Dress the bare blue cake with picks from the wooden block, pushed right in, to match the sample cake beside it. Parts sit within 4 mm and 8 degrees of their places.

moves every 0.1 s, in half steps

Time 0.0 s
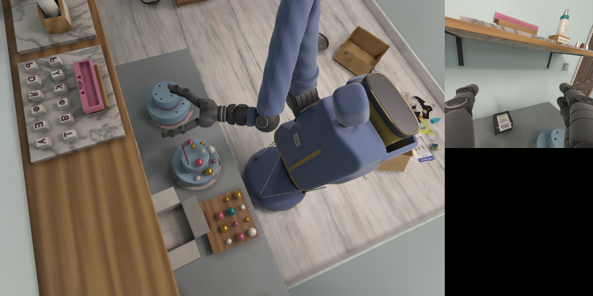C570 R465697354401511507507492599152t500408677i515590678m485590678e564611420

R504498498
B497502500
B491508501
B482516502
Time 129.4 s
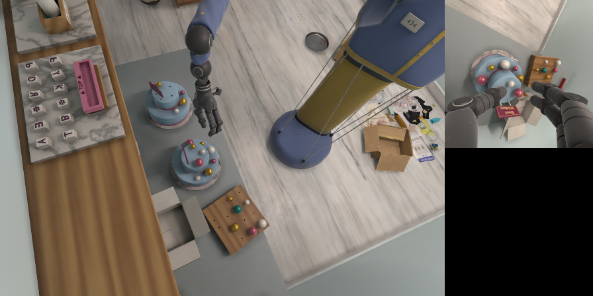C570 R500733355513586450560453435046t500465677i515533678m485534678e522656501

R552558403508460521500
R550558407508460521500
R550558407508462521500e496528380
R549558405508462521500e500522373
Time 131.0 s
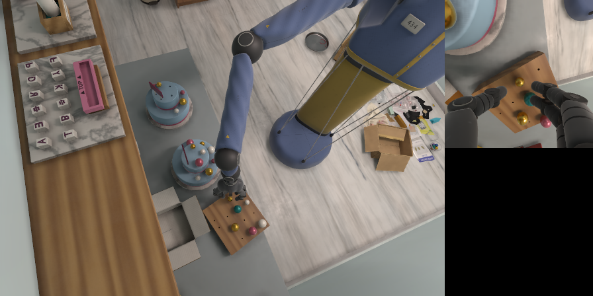C570 R529784290509597478600492504046t500465677i515533678m485534678e536676414

hold
hold
R506502499t500504500i500496500m500496500
R507506497t500505500i500495500m500495500
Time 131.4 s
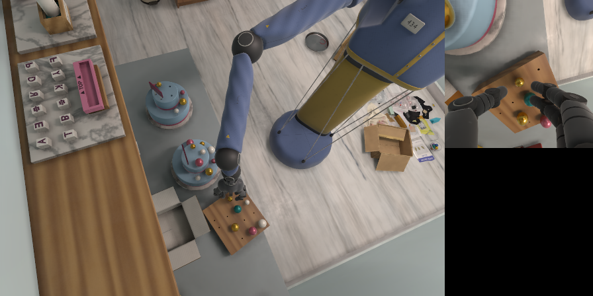C570 R529785290509597478600492504042t500467677i515531678m485532678e536676414

R507514497t500505500i500495500
R504520498t500504500i500495500m500495500
R504530498t500504499i500497500m500497500
R504534498t500514495i500490497m500490497
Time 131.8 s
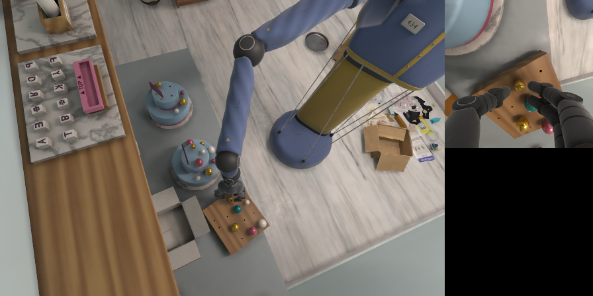C570 R529791289509597478600492504031t500473676i515526678m485527678e538678413

R504532498t500504499i500497499m500498499
R506526499t500497502i500501501m500501501
R504516498t500493503
R503508499
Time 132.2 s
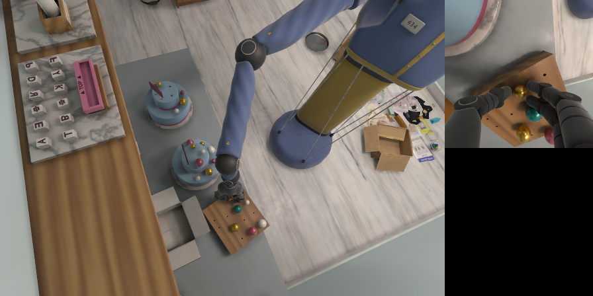C570 R529796288509597478600492504029t500474677i515525678m485526678e540681411

hold
R503498502
hold
hold
Rt500505500i500495500m500495500
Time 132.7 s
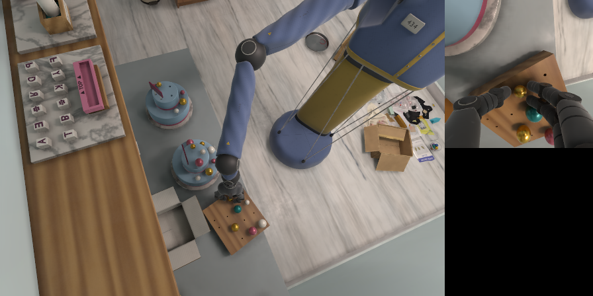C570 R530796288508597477600492504030t500473677i515525678m485526678e540682411

hold
Rt500505500i500494500m500495500
Rt500505500i500495500m500495500
Rt500503499i500498499m500498499
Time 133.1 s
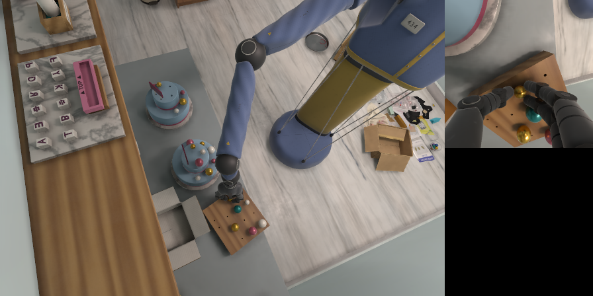C570 R529796288508597477600492504018t500479677i515519678m485520678e540682411

Rt500509497i500493498m500493498
Rt500515494i500488496m500488496
Rt500516493i500488495m500487495
Rt500511496i500492497m500490497
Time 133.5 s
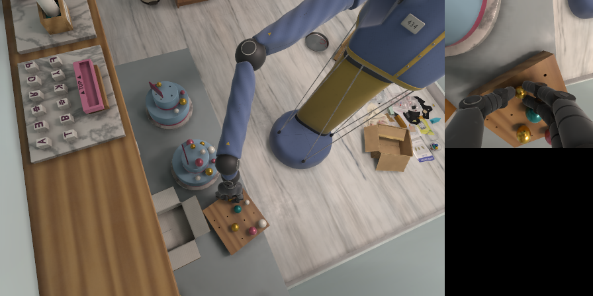C570 R529797288509597477600492504010t500483675i515514676m485518677e540682411

Rt500511496m500490497
Rt500511496m500488496
Rt500511496i500496499m500488496
R506492499t500507497i500497499m500490496
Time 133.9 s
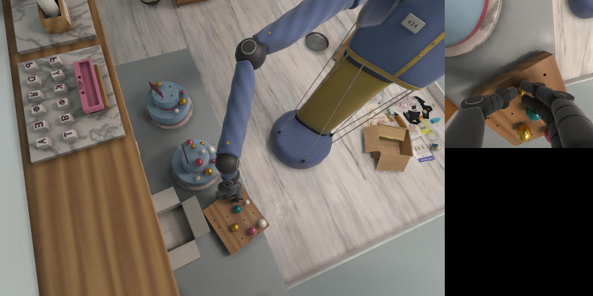C570 R529796289508597477600492504005t500486674i515512676m485516677e540681411

R506474499t500504499i500499500m500493498
R504452498t500502500e490474496
R503432499t500499502i500501501m500500501
R504428505t500492503i500506502m500507503
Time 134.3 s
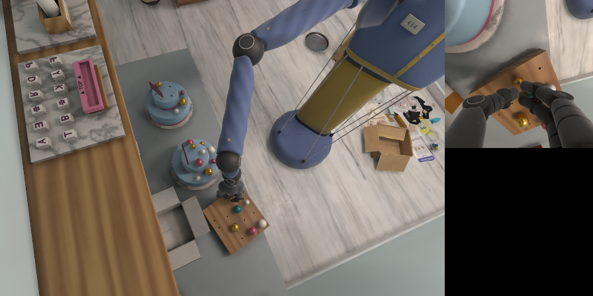C570 R530785288508597477600492504001t500488674i515512676m485511676e537677413

R502438513
R499448528
R497446543499500502500t500498501
R495442565
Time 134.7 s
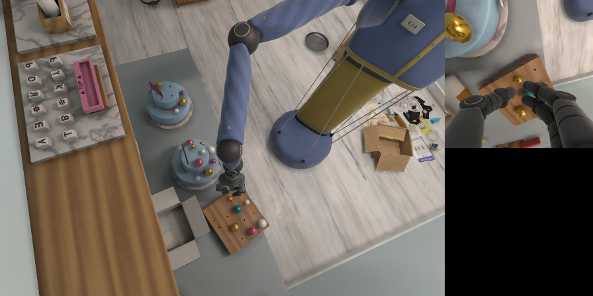C570 R528774295507597476600494504012t500482676i515517678m485517678e532672420

R496442582501500503500
R497444597501500503500
R497450601501498503500
R492458605499498502500
